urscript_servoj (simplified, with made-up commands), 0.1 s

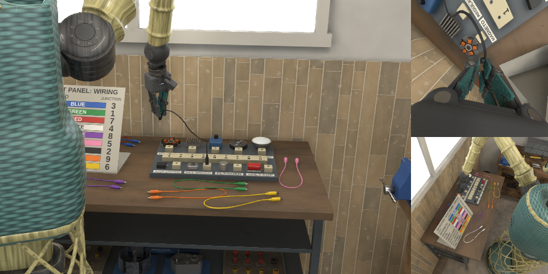R joints 138 26 -8 117 110 10 20, 655 -437 178, 22 -3 -97, -38 92 -12, 10. Torso joints 845. Base. Camera -1227 -276 775, 92 -16 -35, -17 -99 2
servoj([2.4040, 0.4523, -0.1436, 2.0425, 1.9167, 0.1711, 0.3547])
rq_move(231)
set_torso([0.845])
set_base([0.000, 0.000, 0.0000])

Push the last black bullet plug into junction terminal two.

servoj([2.3957, 0.5308, -0.0890, 1.9953, 2.0790, 0.4759, 0.2649])
rq_move(254)
